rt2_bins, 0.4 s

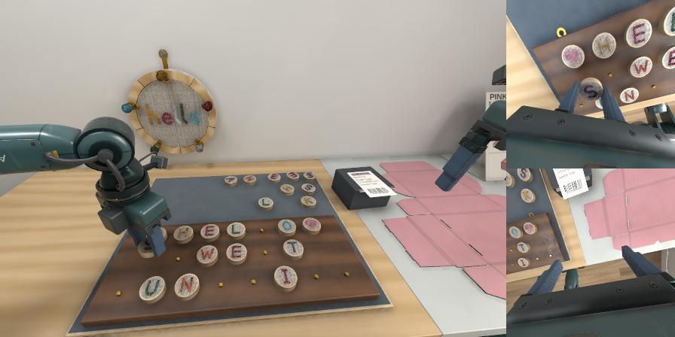R 352 -382 229, 13 -1 -99, 0 -100 1, 110. L 387 173 85, 0 0 -100, -51 -86 0, 40. Base. Camera 119 -6 413, 85 -6 -53, -7 -100 0

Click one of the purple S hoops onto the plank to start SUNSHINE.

0 128 128 128 128 128 128 0 92 153 129 127 128 99 184 128 128 128
